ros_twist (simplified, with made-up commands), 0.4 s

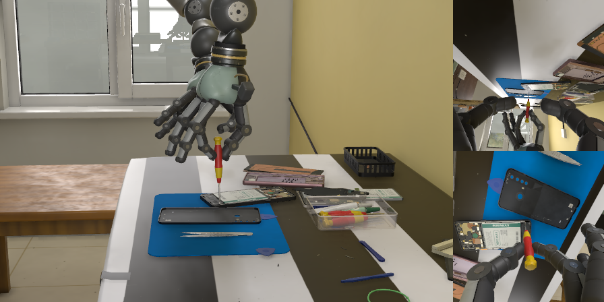R 359 47 800, -10 -1 -99, -91 -41 10, 5, tips 0 -12 144, 23 78 145, 0 11 146, -23 78 145. L 348 270 788, 0 -71 -71, 100 0 0, 29, tips 0 24 129, 23 -102 129, 0 -23 131, -23 -103 129. Base. Camera 321 -1054 1051, 4 97 -22, 100 -4 0

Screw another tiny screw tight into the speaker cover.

right_twist: {linear: {x: 0.006, y: -0.004, z: -0.001}, angular: {x: 0.02, y: 0.00, z: -2.17}}
right_gripper: {position: 0.000}
right_thumb: {thumb_x: 0.000, thumb_y: 0.000, thumb_z: 0.000}
right_index: {index_x: 0.000, index_y: 0.000, index_z: 0.000}
right_middle: {middle_x: 0.000, middle_y: 0.000, middle_z: 0.000}
right_ring: {ring_x: 0.000, ring_y: 0.000, ring_z: 0.000}
left_twist: {linear: {x: 0.000, y: 0.000, z: 0.000}, angular: {x: 0.00, y: 0.00, z: 0.00}}
left_gripper: {position: 0.029}
left_thumb: {thumb_x: 0.000, thumb_y: 0.000, thumb_z: 0.000}
left_index: {index_x: 0.000, index_y: 0.000, index_z: 0.000}
left_middle: {middle_x: 0.000, middle_y: 0.000, middle_z: 0.000}
left_ring: {ring_x: 0.000, ring_y: 0.000, ring_z: 0.000}
cmd_vel: {linear: {x: 0.000, y: 0.000}, angular: {z: 0.000}}
